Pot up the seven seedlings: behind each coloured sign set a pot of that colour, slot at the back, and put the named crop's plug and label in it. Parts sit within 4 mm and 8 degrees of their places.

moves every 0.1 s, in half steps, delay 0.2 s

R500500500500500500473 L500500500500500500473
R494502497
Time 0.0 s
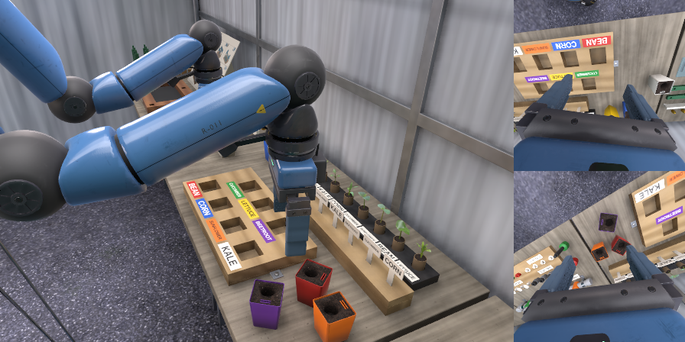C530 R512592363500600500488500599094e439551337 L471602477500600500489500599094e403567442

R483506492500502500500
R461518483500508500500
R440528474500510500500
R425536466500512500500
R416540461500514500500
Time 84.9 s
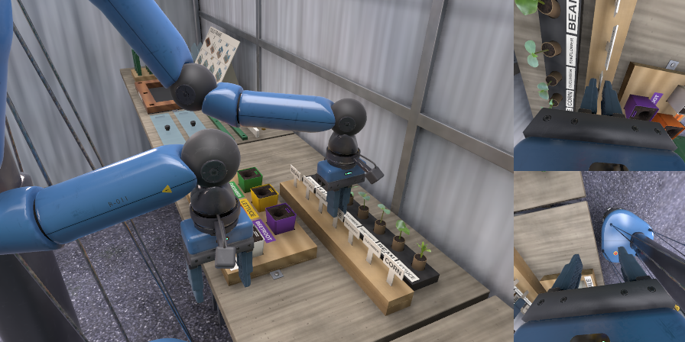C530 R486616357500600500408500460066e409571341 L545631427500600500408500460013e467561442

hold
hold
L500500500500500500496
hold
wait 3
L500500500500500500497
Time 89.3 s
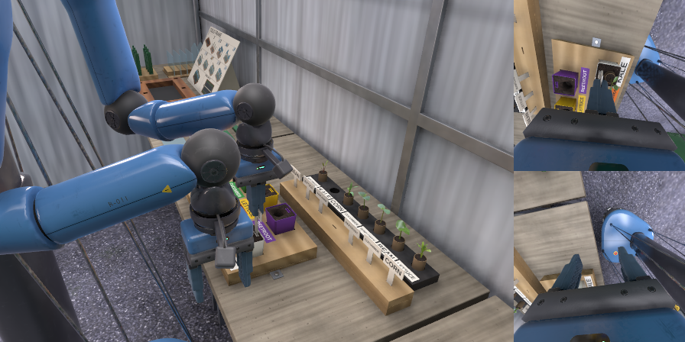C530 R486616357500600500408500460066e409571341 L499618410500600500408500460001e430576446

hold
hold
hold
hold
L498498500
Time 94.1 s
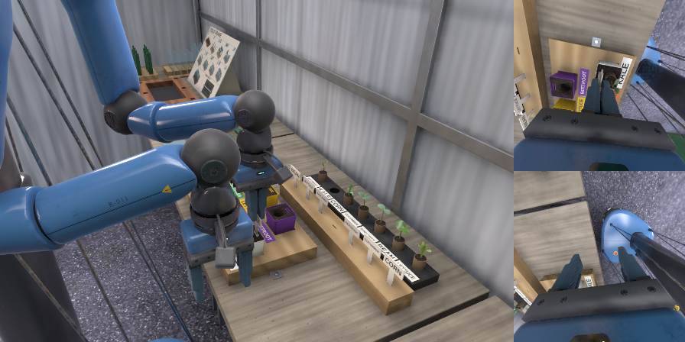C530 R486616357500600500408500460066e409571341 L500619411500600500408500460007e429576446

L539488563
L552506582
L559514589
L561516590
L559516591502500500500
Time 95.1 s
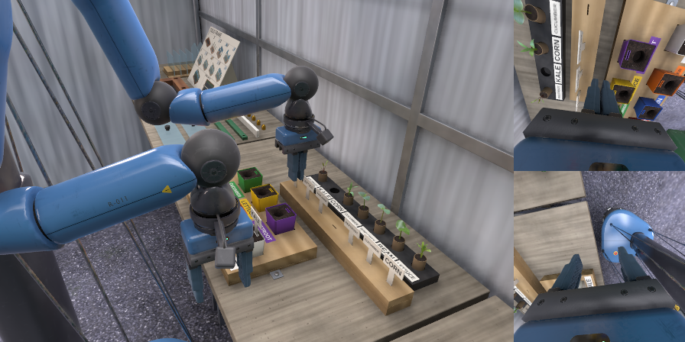C530 R486616357500600500408500460066e409571341 L527622454500600500408499460007e448572453

L559518591
L559516589
L554514583
L549512574
L535508552
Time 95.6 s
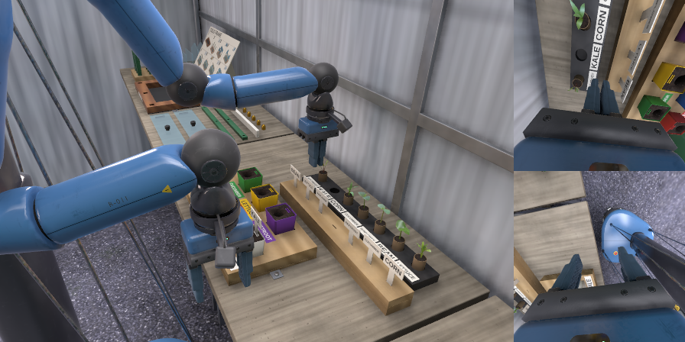C530 R486616357500600500408500460066e409571341 L542626479500600500408499460007e464563463

L521504531
L508502513502502500500
hold
L500498498
hold
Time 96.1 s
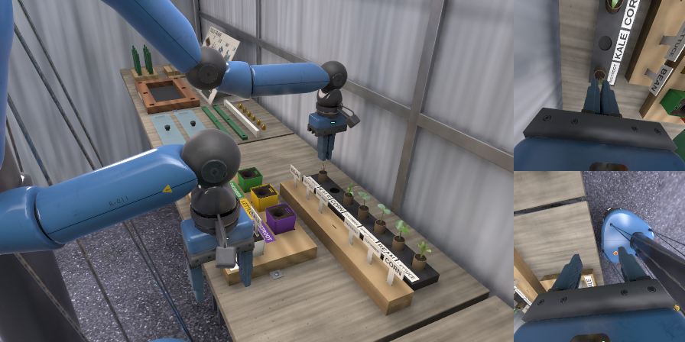C530 R486616357500600500408500460066e409571341 L547628487499600500408500461007e471558467

L500500500500500500528
hold
hold
hold
hold
hold
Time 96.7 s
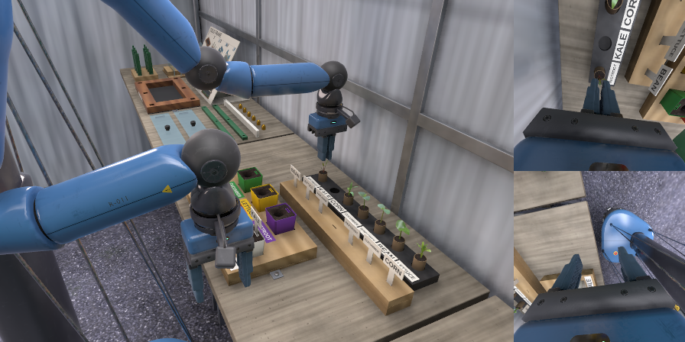C530 R486616357500600500408500460066e409571341 L547628487500600500408500461022e471558467

L500502500
L500514500
L500528500
L500548500
L498558500
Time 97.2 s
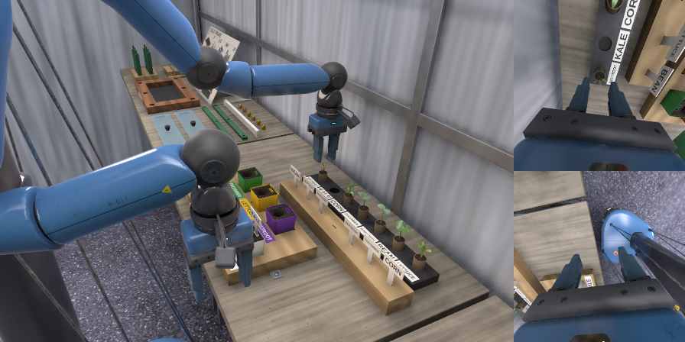C530 R486616357500600500408500460066e409571341 L547630487500600500408500461035e472557467

L498550500
L500532500
L500514500
hold
hold
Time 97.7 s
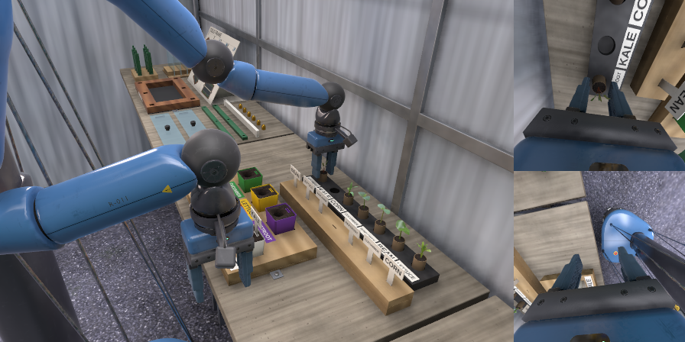C530 R486616357500600500408500460066e409571341 L547642487499600500408499461035e475554468

L500500498500500498497
hold
L500500500
hold
L500500500500500500497
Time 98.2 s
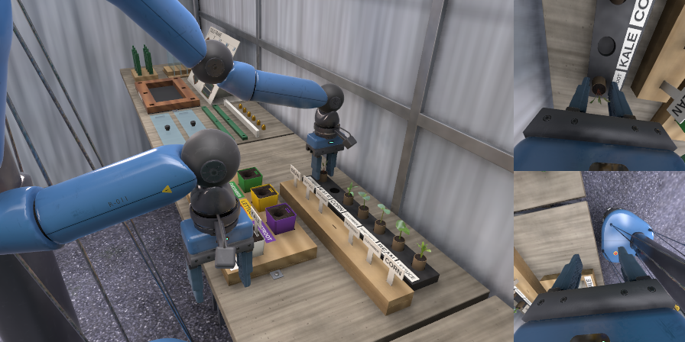C530 R486616357500600500408500460066e409571341 L547642487500600500408500461032e475555468

hold
L500498500500500500497
hold
L500500500500500500497
hold
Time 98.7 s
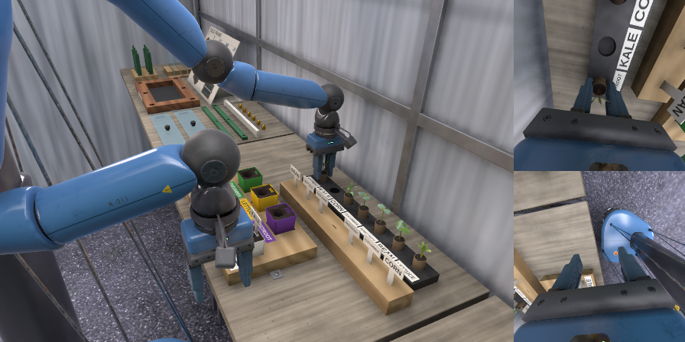C530 R486616357500600500408500460066e409571341 L547642487500600500408500461026e475555468

L500494500
L500474500
L500460500
L498472500
hold
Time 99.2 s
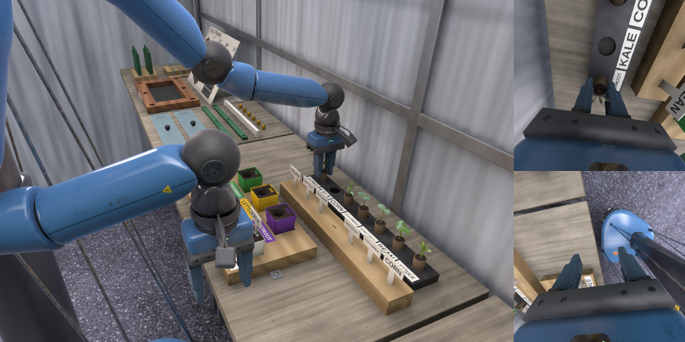C530 R486616357500600500408500460066e409571341 L548639487501600500408501461025e473557467

hold
hold
hold
L500498498
L495488493
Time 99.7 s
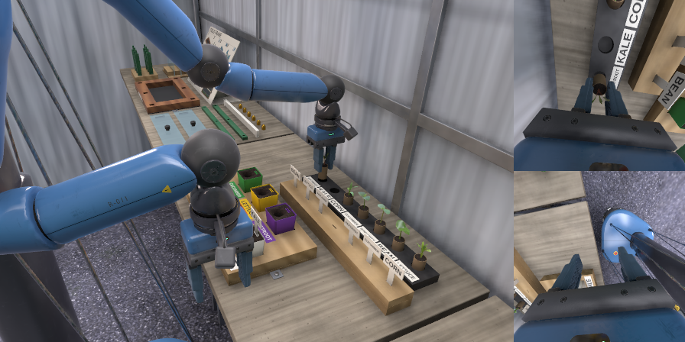C530 R486616357500600500408500460066e409571341 L547636487500600500408500461025e472557467

L490474485
L480454471
L471438454
L461436437
L453440424500498502500
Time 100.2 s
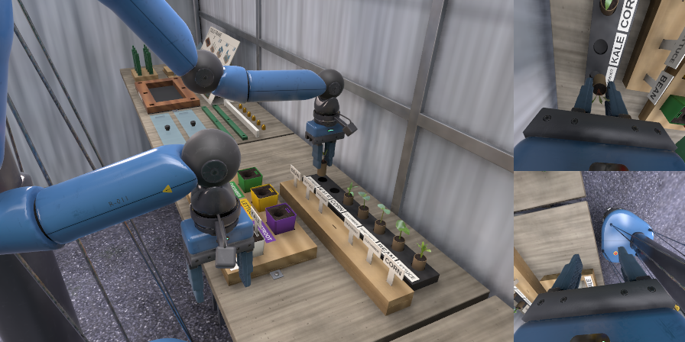C530 R486616357500600500408500460066e409571341 L544629482501600500408501461025e465563463

L446454415
L443470411
L441486409
L441500407
L440510405
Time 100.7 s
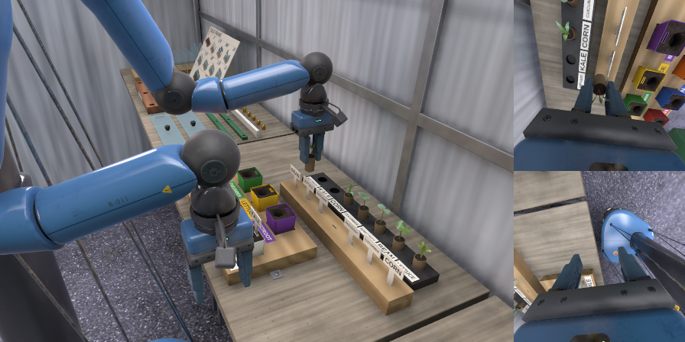C530 R486616357500600500408500460066e409571341 L531616460500600501408501460025e450571454

L443518407
L446524415
L453528426
L466524448
L479518469
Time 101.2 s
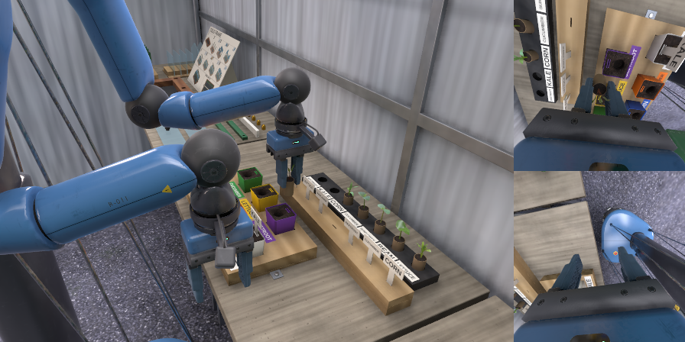C530 R486616357500600500408500460066e409571341 L516620435500600501408500460025e437575449

L492508485
L499502496
hold
hold
hold
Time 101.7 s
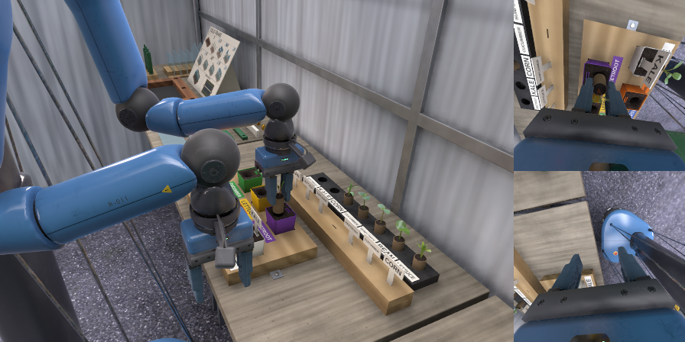C530 R486616357500600500408500460066e409571341 L512624429500600501408500460025e435575448

L500508500
L502518500
L500528500
L500532500
L500528500
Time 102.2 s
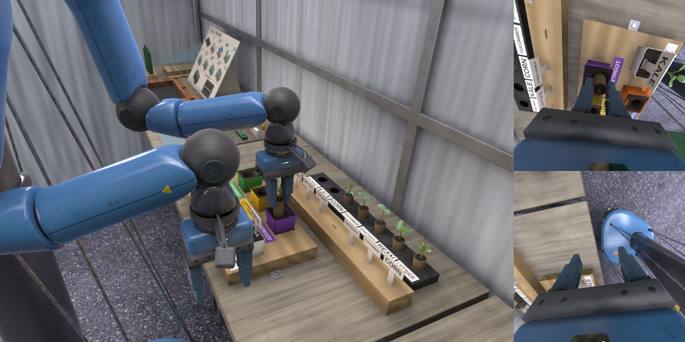C530 R486616357500600500408500460066e409571341 L512627429500600500408500460025e435575448

L500520500
hold
L498502500
hold
L500502500500500500497
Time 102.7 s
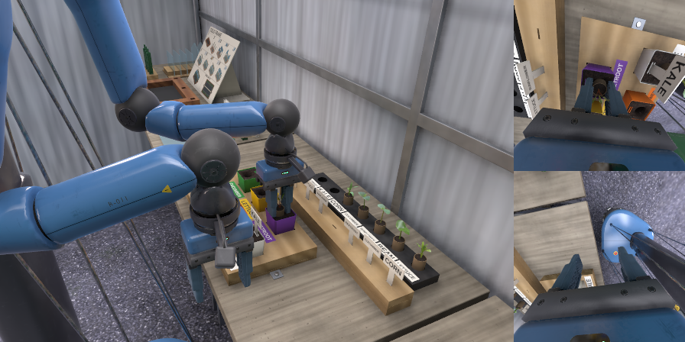C530 R486616357500600500408500460066e409571341 L512632429500600500408500460025e435575448

R502500500500500500497 L500502500500500500510
R514500500500502500500
R530500498500506500500 L500500500
R556498496500510500500 L500490500
R580498497500512500497 L500474500
